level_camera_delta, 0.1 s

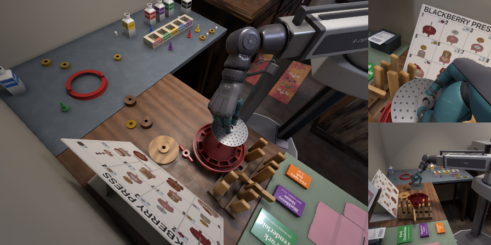R 187 444 270, 34 91 -23, -62 3 -78, 4, tips 15 29 121, 15 64 123, 7 32 76, -8 29 72, -16 29 63. Base. Camera 641, 9 85 53, 99 -10 0

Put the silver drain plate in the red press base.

R500506501500500500496t501512497i502488498m500500500r500500498l501500502 B500500500
